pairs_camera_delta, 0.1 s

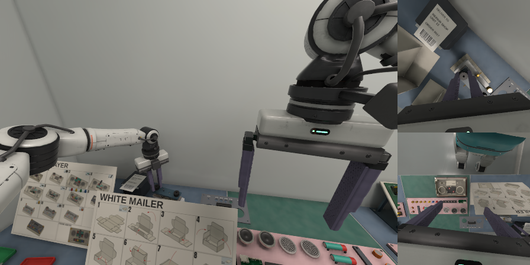R 149 130 240, 0 92 38, -95 -12 28, 128. L -197 250 638, 0 92 38, 78 -24 58, 25. Base. Camera 1390, 0 -93 -38

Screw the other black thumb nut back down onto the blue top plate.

R: position x=+0 y=+0 z=+0 | L: position x=+0 y=+2 z=+1 rotation rx=+0.0 ry=+25.7 rz=+10.5 grip=-25 | base forward=+0 left=+0 turn_left=+0.0
